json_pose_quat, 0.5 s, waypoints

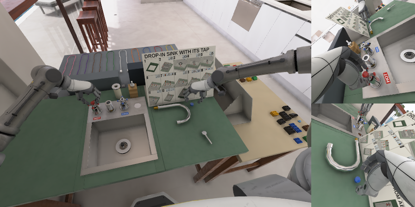R 596 -339 896, 0 -1 -100, 50 86 0, 51, tips 13 17 134, 25 84 135, 7 85 135, -11 43 71. L 664 215 945, 0 0 -100, -26 97 0, 28, tips 15 -29 134, 26 -73 135, 7 -73 135, -11 -43 71. Base. Head -12 50. Camera 132 -17 1496, 63 -13 -77, -21 -98 0
{"right": {"position": [0.596, -0.339, 0.896], "rotation": [0.002, 0.262, 0.965, -0.003], "gripper": 0.051, "thumb": [0.013, 0.017, 0.134], "index": [0.025, 0.084, 0.135], "middle": [0.007, 0.085, 0.135], "ring": [-0.011, 0.043, 0.071]}, "left": {"position": [0.664, 0.215, 0.945], "rotation": [0.000, -0.131, 0.991, -0.001], "gripper": 0.028, "thumb": [0.015, -0.029, 0.134], "index": [0.026, -0.073, 0.135], "middle": [0.007, -0.073, 0.135], "ring": [-0.011, -0.043, 0.071]}, "base": [0.000, 0.000, 0.000], "head": [-0.210, 0.872]}

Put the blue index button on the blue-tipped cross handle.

{"right": {"position": [0.596, -0.339, 0.897], "gripper": 0.052, "thumb": [0.014, 0.017, 0.134], "index": [0.025, 0.084, 0.136], "ring": [-0.011, 0.043, 0.070]}, "left": {"position": [0.677, 0.261, 1.003], "rotation": [0.000, -0.255, 0.967, 0.000], "index": [0.026, -0.073, 0.136]}, "head": [-0.212, 0.870]}
